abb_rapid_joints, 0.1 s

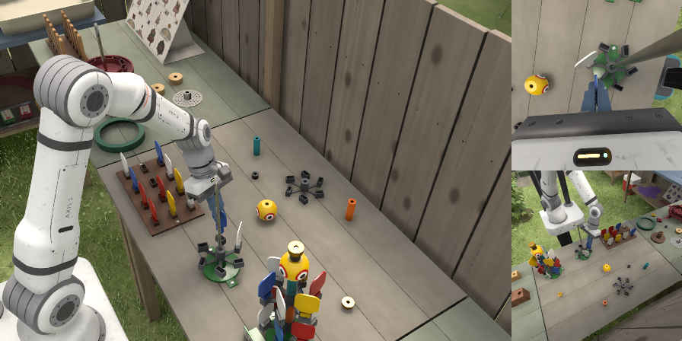R joints -23 21 120 -28 46 118, 486 96 999, 8 -33 -94, -96 -26 1, 2. Torso joints 540. Base. Camera 98 -665 1939, 40 61 -68, 84 -54 1
MoveAbsJ [-22.6,20.8,119.9,-28.1,45.9,118.2], vmax, fine, tool0;
g_MoveTo 2.3;
Set_torso [540.5];
Set_base [0.0,0.0,0.0];

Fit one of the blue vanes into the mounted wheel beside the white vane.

MoveAbsJ [-22.6,21.9,120.6,-29.2,44.2,119.6], vmax, fine, tool0;
g_MoveTo 0.3;
